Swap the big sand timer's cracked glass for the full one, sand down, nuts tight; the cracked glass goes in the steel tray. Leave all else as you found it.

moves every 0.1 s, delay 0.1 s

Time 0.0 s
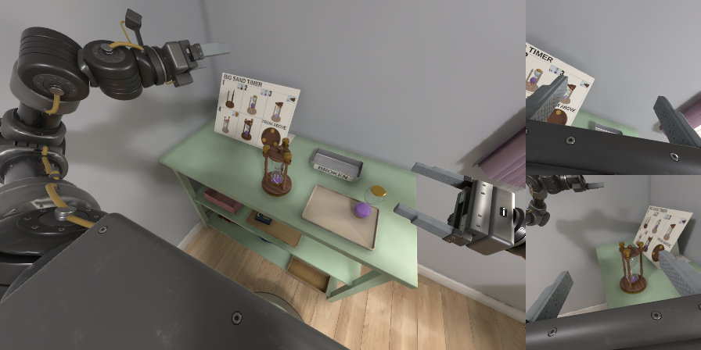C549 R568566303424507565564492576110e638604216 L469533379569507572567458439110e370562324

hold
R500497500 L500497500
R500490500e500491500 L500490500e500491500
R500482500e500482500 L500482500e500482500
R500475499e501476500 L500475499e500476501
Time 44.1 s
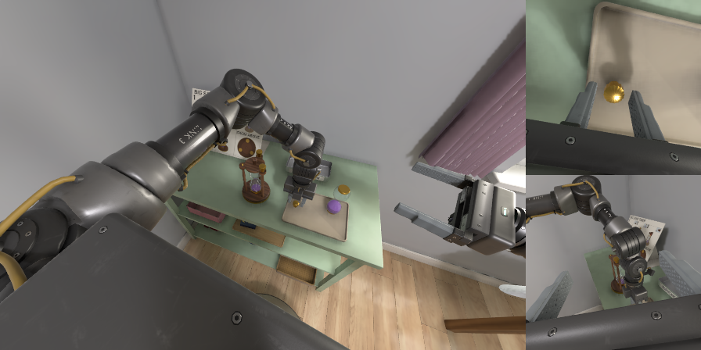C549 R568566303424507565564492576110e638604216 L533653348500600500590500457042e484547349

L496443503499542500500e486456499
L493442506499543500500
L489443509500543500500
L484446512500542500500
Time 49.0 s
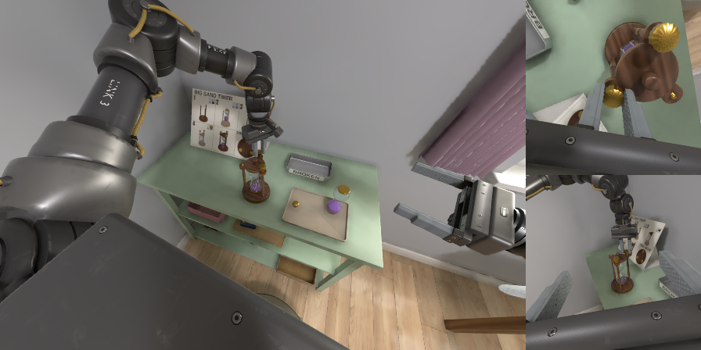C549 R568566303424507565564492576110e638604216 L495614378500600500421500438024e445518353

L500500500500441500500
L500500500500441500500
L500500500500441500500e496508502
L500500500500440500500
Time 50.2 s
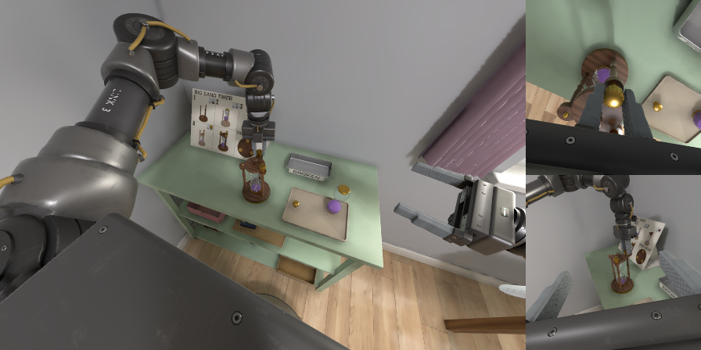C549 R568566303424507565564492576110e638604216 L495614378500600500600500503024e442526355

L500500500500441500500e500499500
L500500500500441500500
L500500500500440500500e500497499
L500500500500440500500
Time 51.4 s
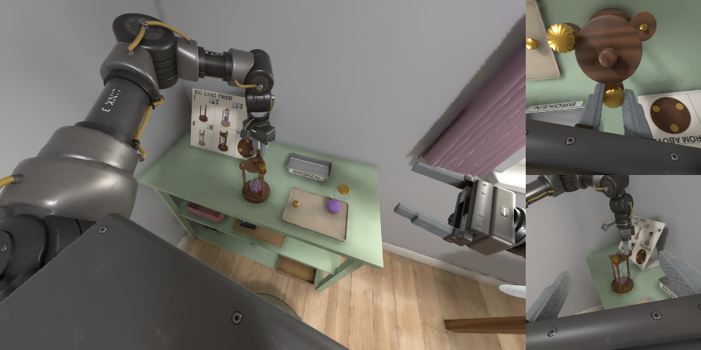C549 R568566303424507565564492576110e638604216 L495614378500600500418500557024e441526355

L500500500500464500500
L500500500500485500500
hold
hold
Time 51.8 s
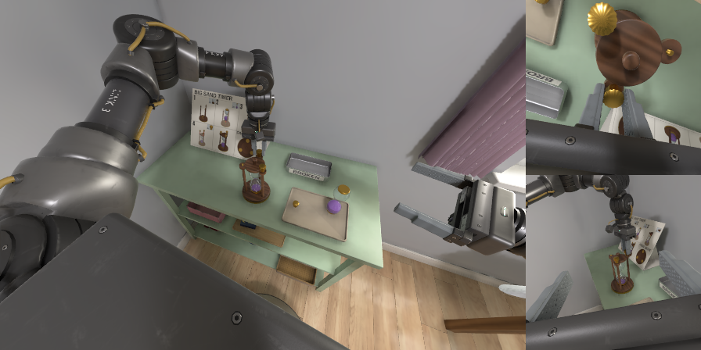C549 R568566303424507565564492576110e638604216 L495614378500600500402500518024e442526355

L500500500500500500500
L500500500500500500510
L500500500500500500508
hold
hold
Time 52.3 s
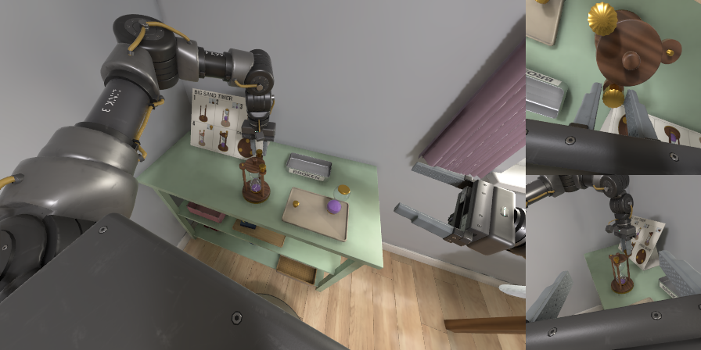C549 R568566303424507565564492576110e638604216 L495614378500600500402500518034e442526355

L500500500500512500500
L500500500500534500500e502493498
L500499500500552500500
L500499499500559500500
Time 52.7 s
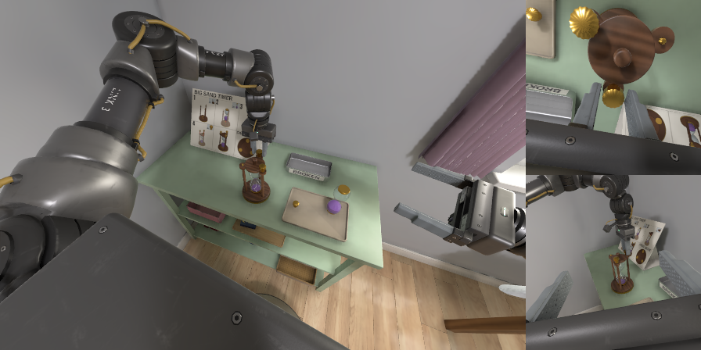C549 R568566303424507565564492576110e638604216 L495614378500600500412500547032e442525355

L500500499500559500500e504488496
L500500500500559500500
L500499500500559500500e502496499
L500499500500559500500
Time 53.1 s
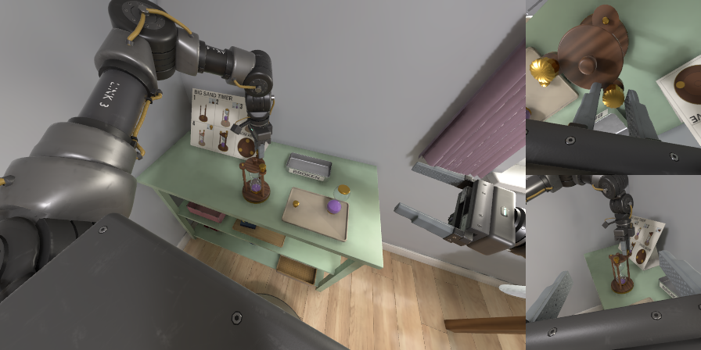C549 R568566303424507565564492576110e638604216 L495614378500600500475500597032e443520354

L499501500500559500500e499503501
L499500500500559500500
L500500500500559500500e500501500
L500499500501559500500
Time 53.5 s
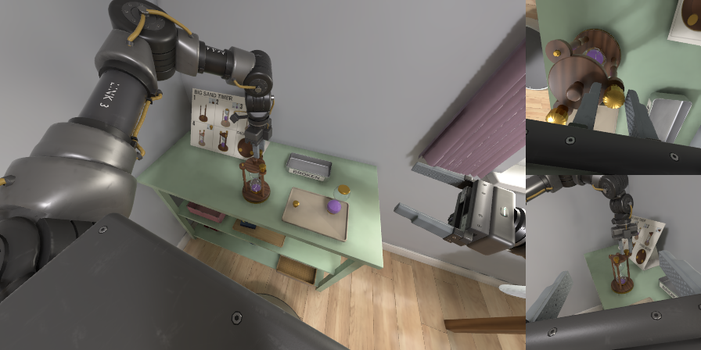C549 R568566303424507565564492576110e638604216 L495614378500600500555500583032e443521354

L500500500500559500500e500500500
L500500500500559500500e500502501
L500500500500559500500
L500500500500559500500e499501500
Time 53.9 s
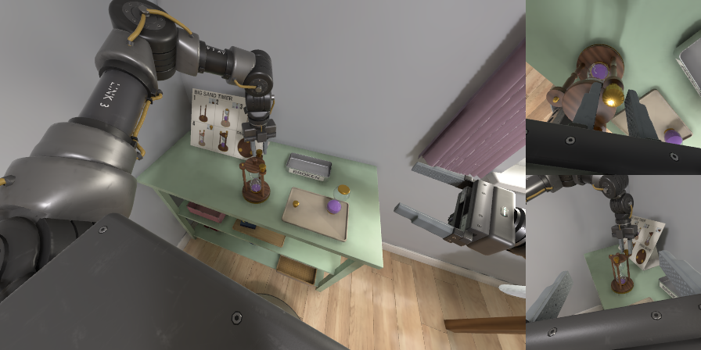C549 R568566303424507565564492576110e638604216 L495614378500600500599500515032e443521354

L500500500500559500500
L500500500500559500500e499502501
L500499500500560500500
L500500500500559500500e499501500
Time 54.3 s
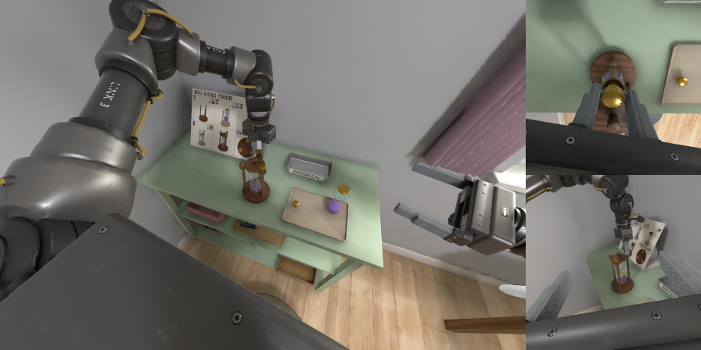C549 R568566303424507565564492576110e638604216 L495614378500600500577500437032e444520354

L500500500500559500500
L500500500500559500500e499500500
L500500500500559500500e498500500
L500500500500560499500e498502501
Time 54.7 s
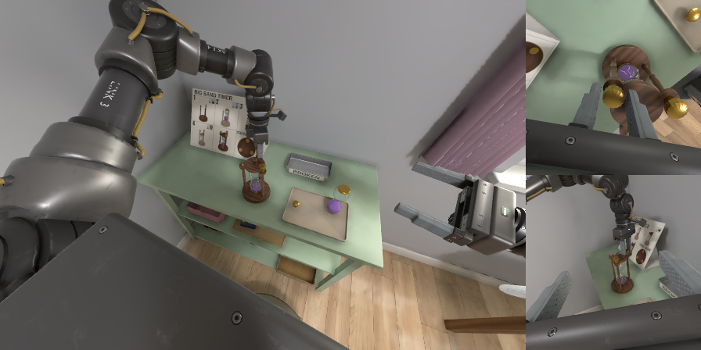C549 R568566303424507565564492576110e638604216 L495614378500600500505500400032e444520353

L499500500500559500500e499500500
L500500500500559500500
L500500499500560500500
L500499500500560500500
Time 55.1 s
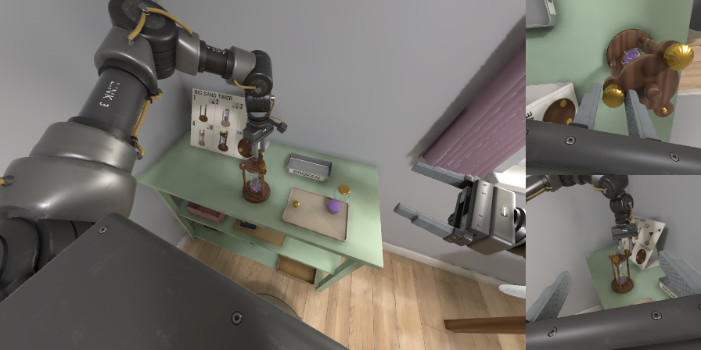C549 R568566303424507565564492576110e638604216 L495614378500600500429500429032e444520353

L500499500500547500500
L500500499500524500500
L500500500500507500500
hold
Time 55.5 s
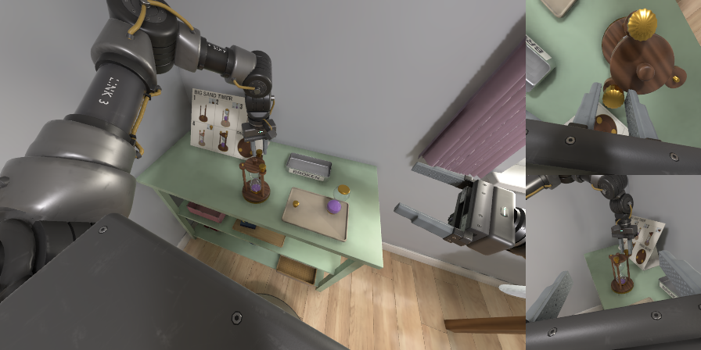C549 R568566303424507565564492576110e638604216 L495614378500600500403500475032e445517352

L499500500500499500468
hold
L500500500500500500500
hold
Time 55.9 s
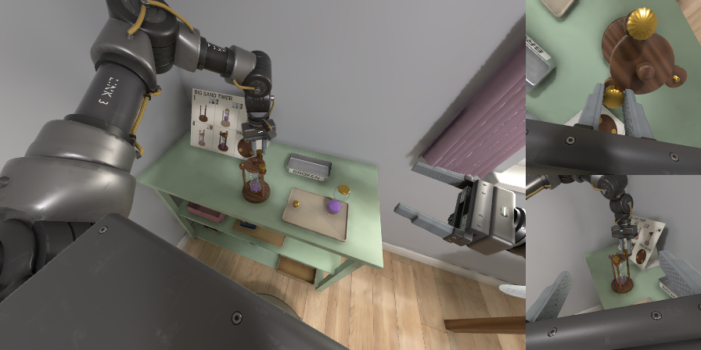C549 R568566303424507565564492576110e638604216 L495614378500600500403500475024e445517352

hold
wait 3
L500500500500477500500
L500500500500453500500
L500500500500442500500
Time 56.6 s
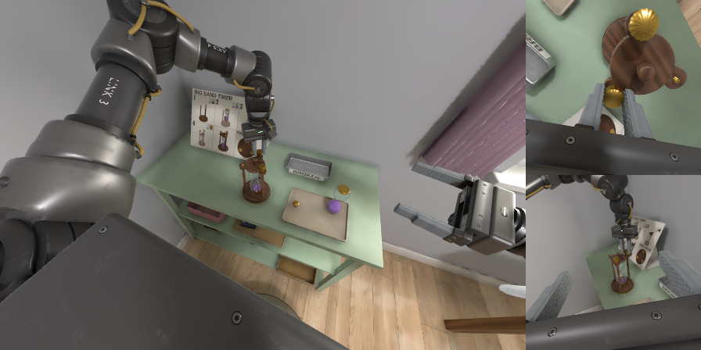C549 R568566303424507565564492576110e638604216 L495614378500600500406500465024e445517353

L500500500500441500500
L500500500500441500500
L500500500500441500500
L500500500500441500500
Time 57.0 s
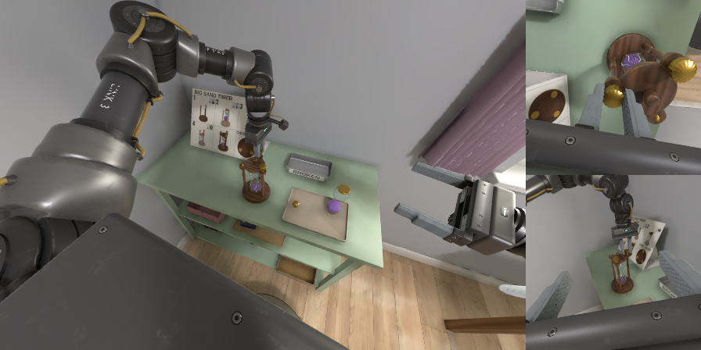C549 R568566303424507565564492576110e638604216 L495614378500600500463500407024e443522354

L500500500500440500500e497507502
L500500500500440500500e499501500
L500500500500441500500e500500500
L500500500500442500500e498501500
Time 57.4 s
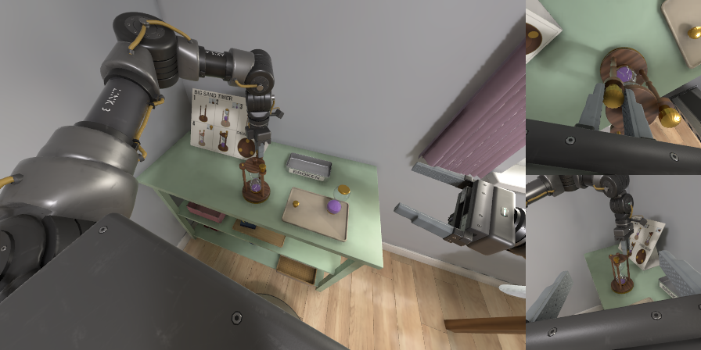C549 R568566303424507565564492576110e638604216 L495614378500600500544500410024e442525355

L500500500500441499500e500499500
L500500500500441500500
L500500500500441500500e500497499
L500500500500441500500
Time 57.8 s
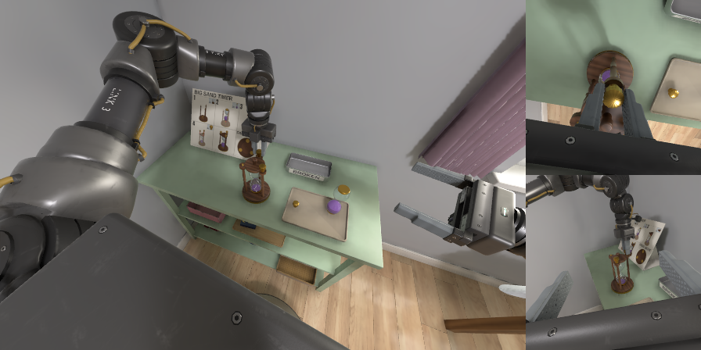C549 R568566303424507565564492576110e638604216 L495614378500600500596500472024e442525355

L500500500500441500500e498501500
L500500500500441500500e499500500
L500500500500440500500
L500500500500441500500e501499500
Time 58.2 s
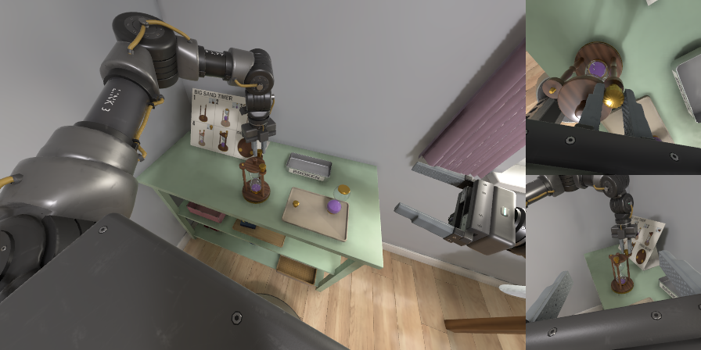C549 R568566303424507565564492576110e638604216 L495614378500600500585500552024e442525355

L500500500500440500500e501499500
L500500500500441500500e500497499
L500500500500440500500e501500500
L500500500500440500500e500500500
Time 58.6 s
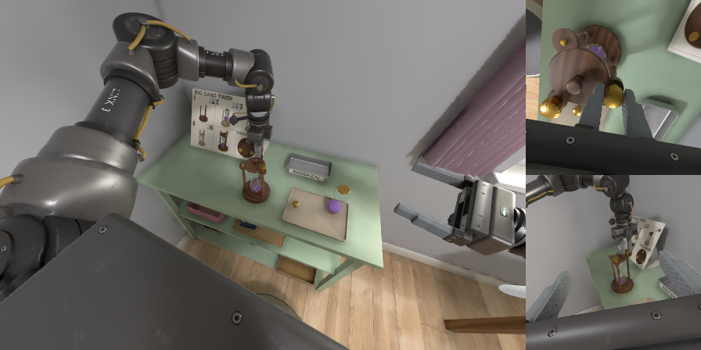C549 R568566303424507565564492576110e638604216 L495614378500600500518500598024e442525355

L500500500500441500500e501499500
L500500500500441500500
L500500500500441500500e499503501
L500500500500440500500e501500500
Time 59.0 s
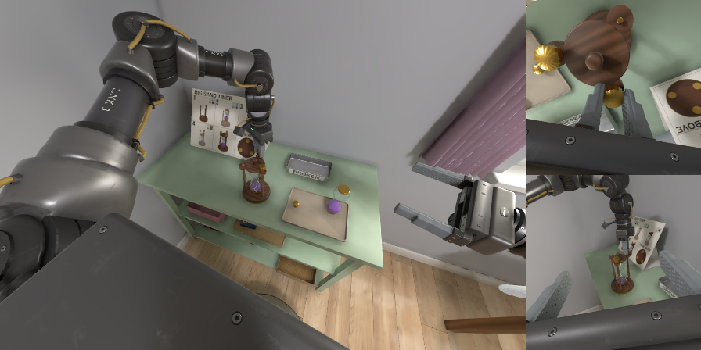C549 R568566303424507565564492576110e638604216 L495614378500600500440500580024e442525355

L500500500500444500500
L500500500500464500500
hold
hold
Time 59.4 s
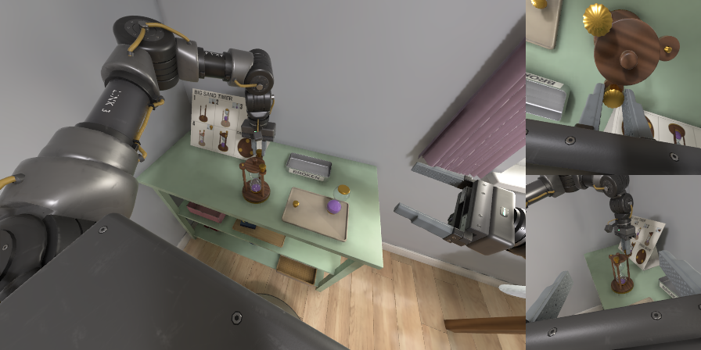C549 R568566303424507565564492576110e638604216 L495614378500600500402500520024e441527355

L500500500500500500500
hold
L500500500500500500510
L500500500500500500508
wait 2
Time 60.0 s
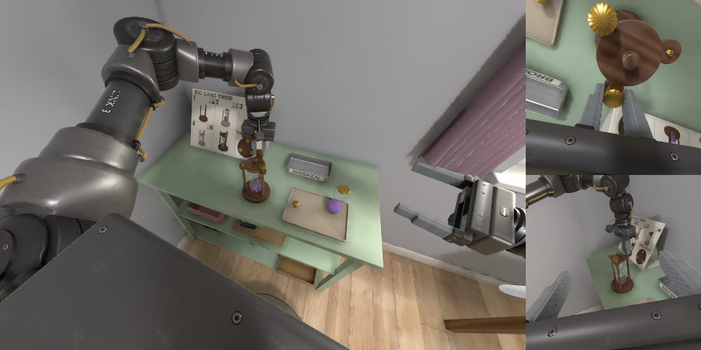C549 R568566303424507565564492576110e638604216 L495614378500600500402500518025e441527355

hold
hold
L500500500500512500500e502496499
L500500500500535500500
L500499500500552500500e503489497
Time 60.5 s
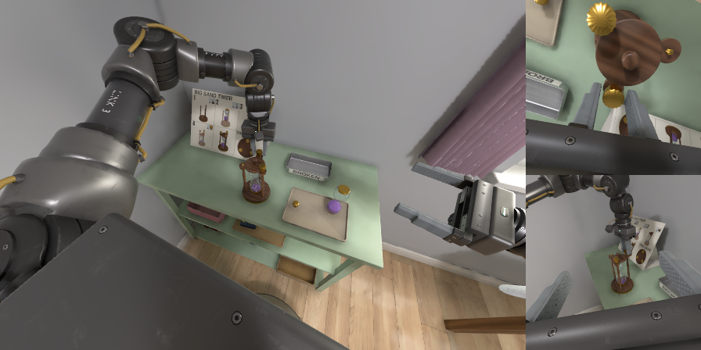C549 R568566303424507565564492576110e638604216 L495614378500600500403500523032e441526355

L500499500500558500500
L500499499500559500500
L500500499500559500500e504489496
L500500500500559500500e502494498
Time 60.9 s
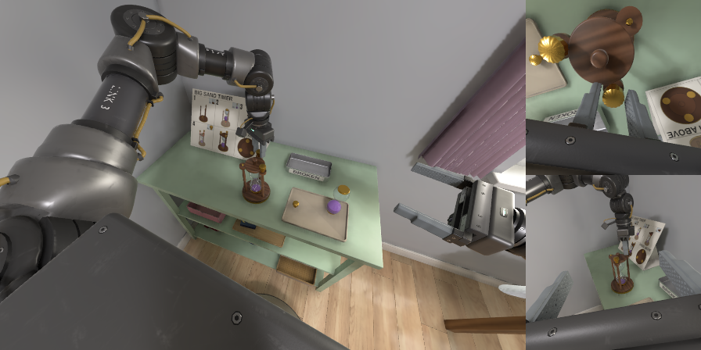C549 R568566303424507565564492576110e638604216 L495614378500600500447500585032e443523354

L499500500500559500500
L499500500500559500500e500500500
L500500500501559500500
L500500500501560500500e501498499
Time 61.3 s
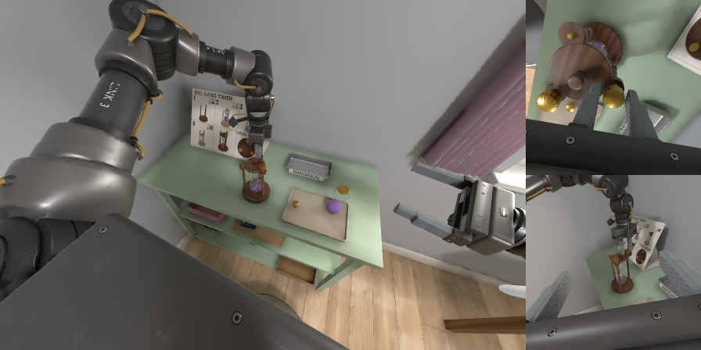C549 R568566303424507565564492576110e638604216 L495614378500600500526500596032e443520354

L500499500500559500500e499501500
L500500500500559500500
L500500500500559500500e500502501
L500500500500560500500
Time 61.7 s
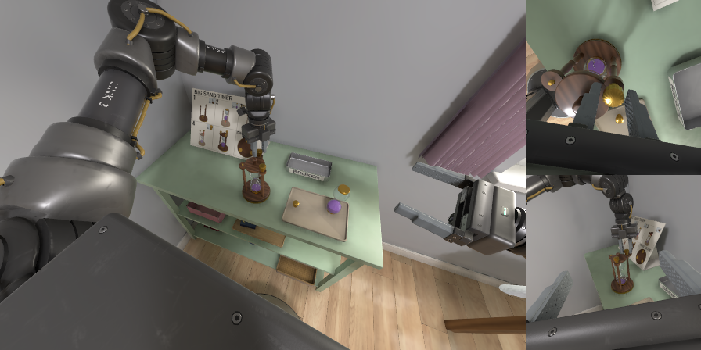C549 R568566303424507565564492576110e638603216 L495613378500600500589500545032e443520353

L500500500500560500500e499502501
L500500500500559500500
L500500500500559500500e500500500
L500499500500559500500e499500500
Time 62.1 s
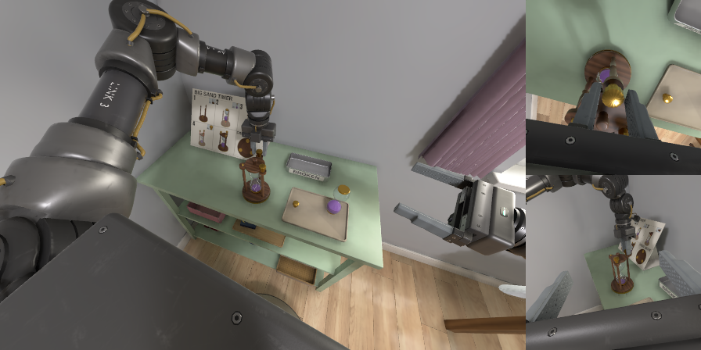C549 R568566303424507565564492576110e638604216 L495614378500600500593500464032e444520354

L500500500500559500500
L499500500500559500500e499501500
L500500500500560500500
L500500500500559500500e498503501
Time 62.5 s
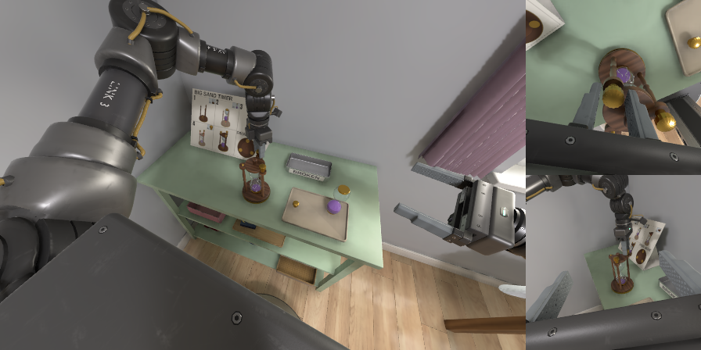C549 R568566303424507565564492576110e638604216 L495614378500600500535500406032e444520353

L500500500500559500500
L500500500500559500500e499500500
L500499500500560500500
L500500500500560500500
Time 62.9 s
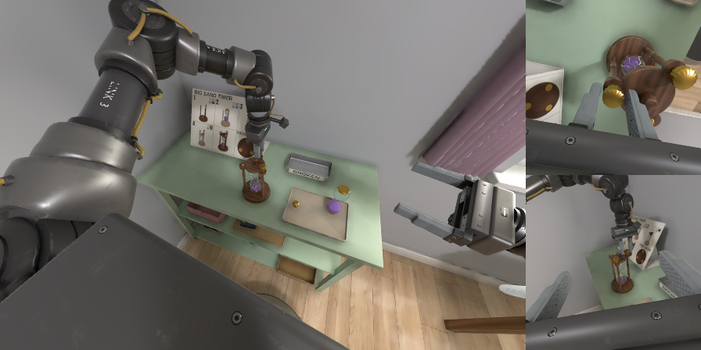C549 R568566303424507565564492576110e638604216 L495614378500600500455500411032e444520353

L500500500500559500500
L500500499500546500500
L500499499500525500500
hold
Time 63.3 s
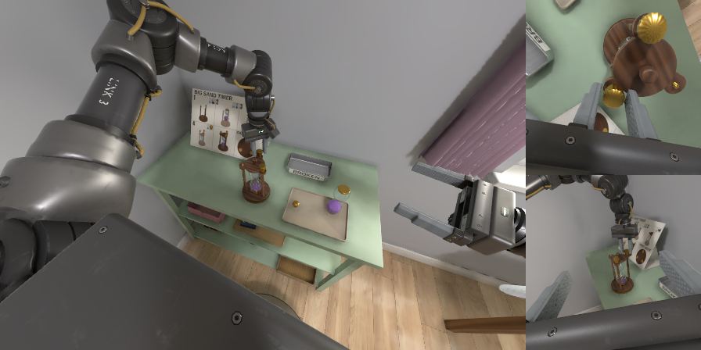C549 R568566303424507565564492576110e638604216 L495614378500600500405500469032e445517352

hold
L499500500500500500468
hold
hold
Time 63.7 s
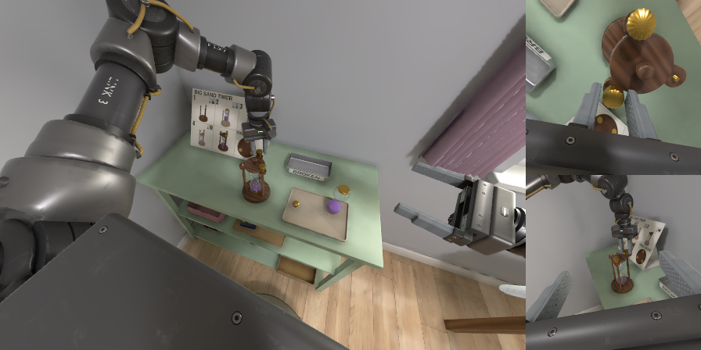C549 R568566303424507565564492576110e638604216 L495613378500600500403500475032e445517352

hold
hold
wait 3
L500500500500476500500
L500500500500453500500
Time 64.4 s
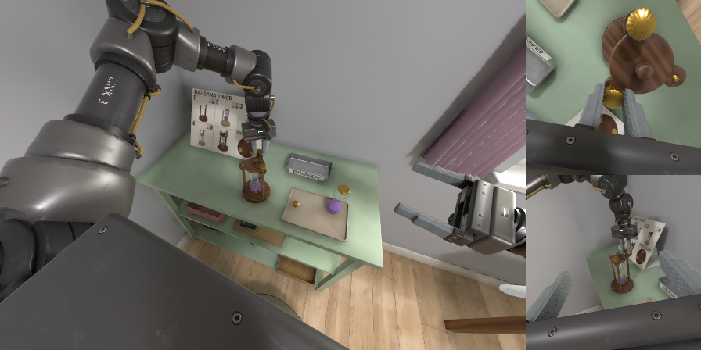C549 R568566303424507565564492576110e638604216 L495613378500600500404500473024e445517352

L500500500500442500500
L500500500500441500500
L500500500500441500500
L499500500500441500500
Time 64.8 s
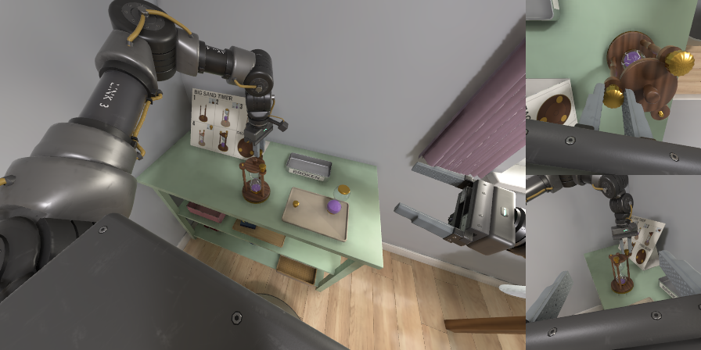C549 R568566303424507565564492576110e638604216 L495613378500600500453500412024e443521354

L499500500500441500500
L499500500500441499500e497507502
L499500500500441499500e499500500
L499500500500440500500
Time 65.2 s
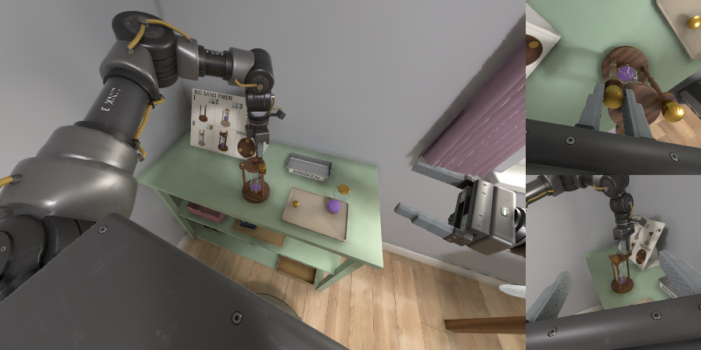C549 R568566303424507565564492576110e638603216 L495613378500600500534500406024e442525355

L500500499500441500500e501499500
L500500499500441500500
L500500499500441500500e500500500
L500500499500441500500e500500500
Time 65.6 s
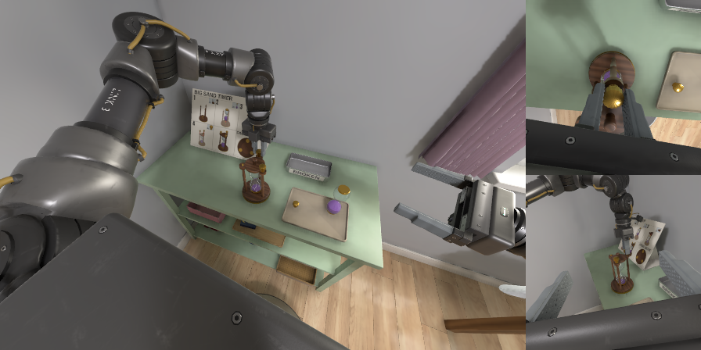C549 R568566303424507565564492576110e638604216 L495613378500600500593500462024e442525355

L500500499500441500500e500500500
L500500499500441500500e500497499
L500500499500441500500
L500500499500441500500e501500500
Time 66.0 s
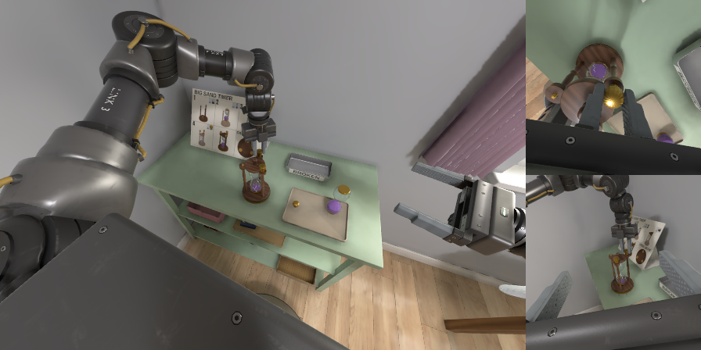C549 R568566303424507565564492576110e638604216 L495613378500600500590500543024e442525355

L500500499500440499500e499499500
L500500499500441500500
L500500499500441500500e501500500
L501500500500441500500
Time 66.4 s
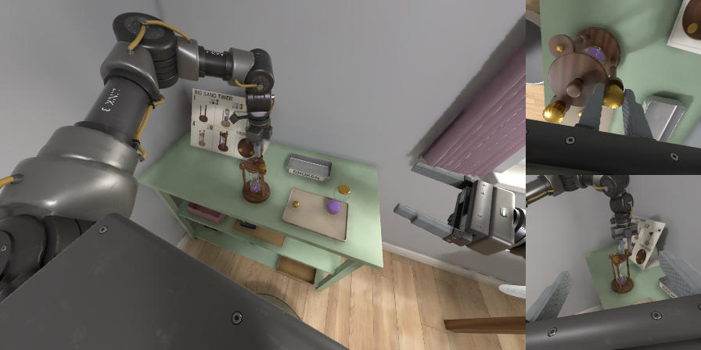C549 R568566303424507565564492576110e638604216 L495614378500600500528500596024e442525355

L501500500500441500500e499498499
L501500500500441500500e499498499
L501500500500440500500e500500500
L500500500500440500500e499499500
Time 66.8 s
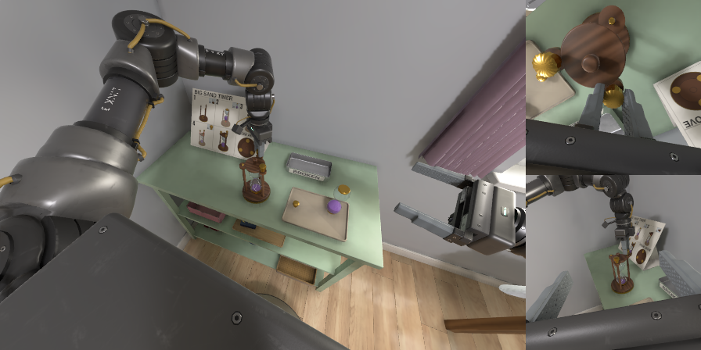C549 R568566303424507565564492576110e638603216 L495613378500600500448500585024e442525355

L500500500500441500500
L500500500500445500500
L500500500500464500500e498504501
hold
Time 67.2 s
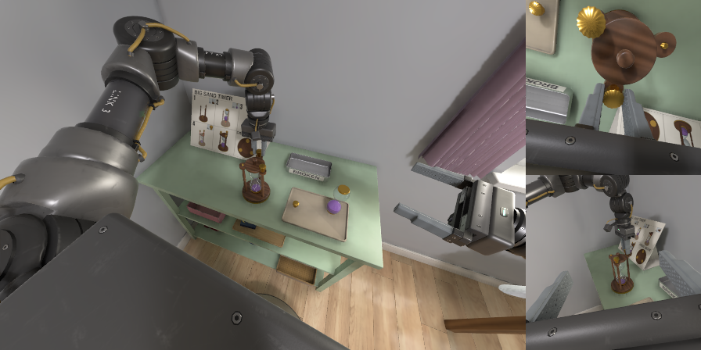C549 R568566303424507565564492576110e638604216 L495613378500600500403500523024e441526355

hold
L500500500500500500500
hold
L500500500500500500510
L500500500500500500508
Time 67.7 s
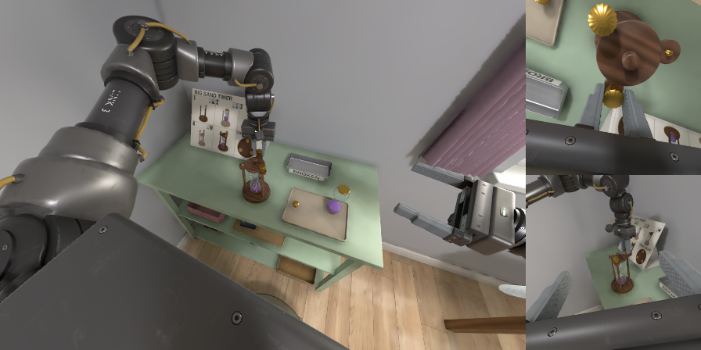C549 R568566303424507565564492576110e638604216 L495613378500600500402500518024e441526355

hold
hold
L500500500500512500500
L500500500500535500500
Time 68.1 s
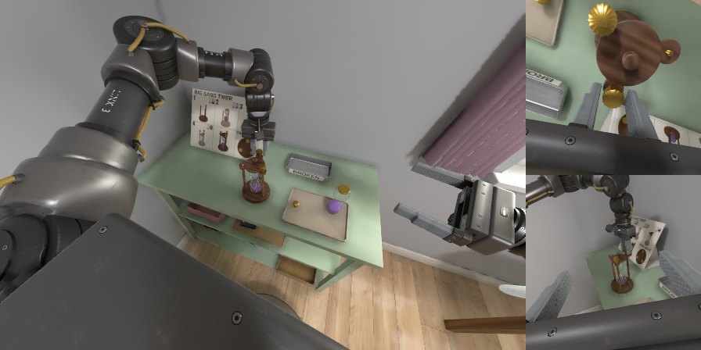C549 R568566303424507565564492576110e638604216 L495613378500600500402500519032e441526355

L500500500501552500500
L500500500501558500500e503490497
L500499500500559500500
L500499500500559500500e505487496
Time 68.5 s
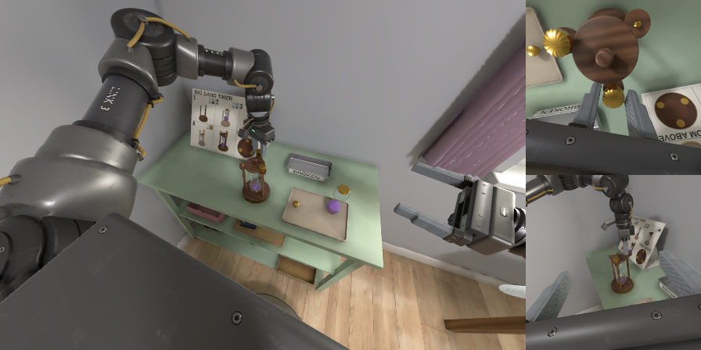C549 R568566303424507565564492576110e638604216 L495614378500600500438500578032e442524355

L500500500500559500500
L500500500500559500500e502497499
L499500500500559500500
L499500500500559500500e500501500
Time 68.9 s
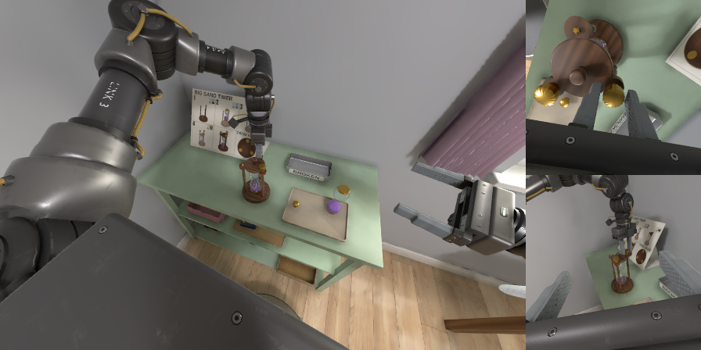C549 R568566303424507565564492576110e638604216 L495613378500600500516500599032e443520354

L500500500500560500500
L500500500500560500500e501500500
L500499500501560500500e500500500
L500500500501559500500e499502501
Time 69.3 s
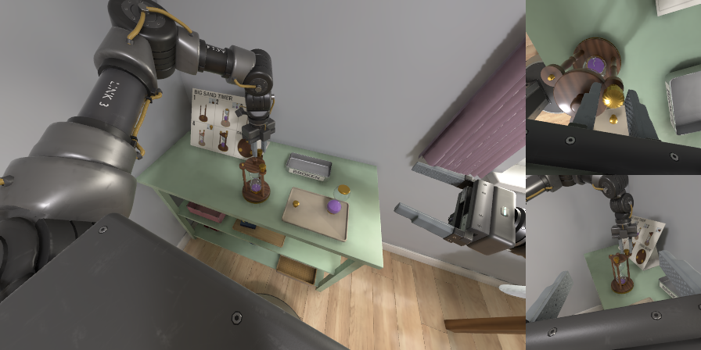C549 R568566303424507565564492576110e638604216 L495613378500600500584500554032e444520353

L500500500500559500500e499502501
L500500500500559500500
L500500500500559500500e500500500
L500500499500560500500
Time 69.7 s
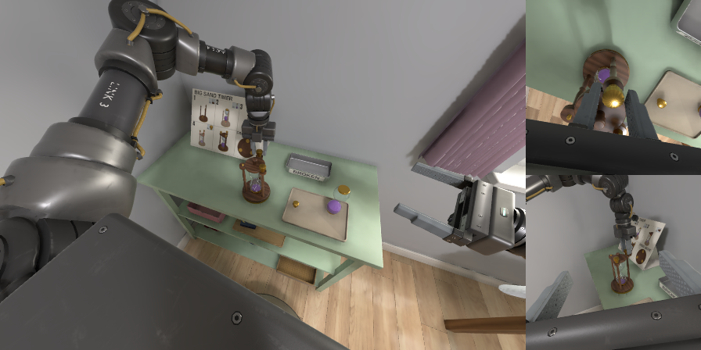C549 R568566303424507565564492576110e638604216 L495614378500600500597500474032e444520353

L500500499500559500500e499501500
L500499500500559500500
L500500500500559500500e499503501
L500500500500560500500
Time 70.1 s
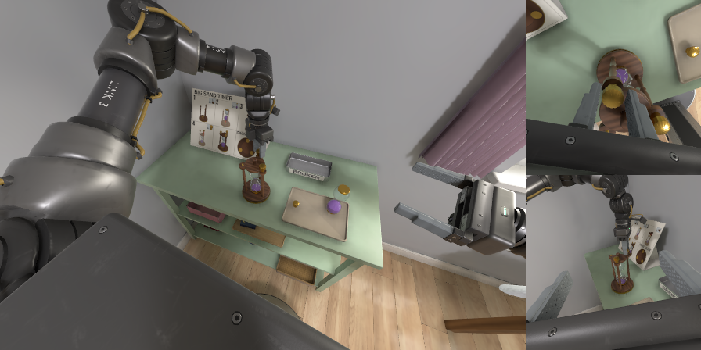C549 R568566303424507565564492576110e638604216 L495613378500600500545500411032e444520353

L500500500500559500500e499500500
L499499500500559500500e499500500
L500500500500558500500
L500500500500560500500e500500500
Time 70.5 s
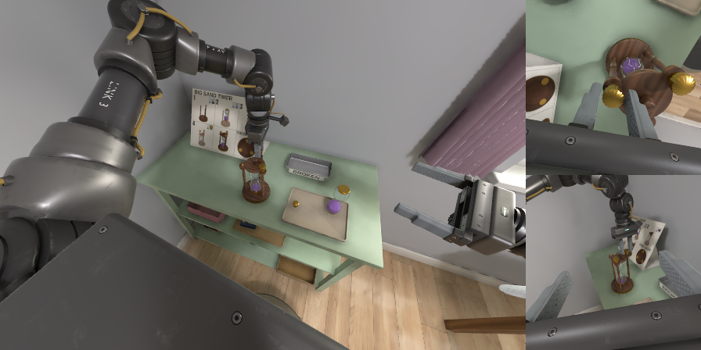C549 R568566303424507565564492576110e638604216 L495613378500600500464500407032e443520353

L500500500500560500500
L500500500500559500500
L500500500500546500500
L500499500500525500500
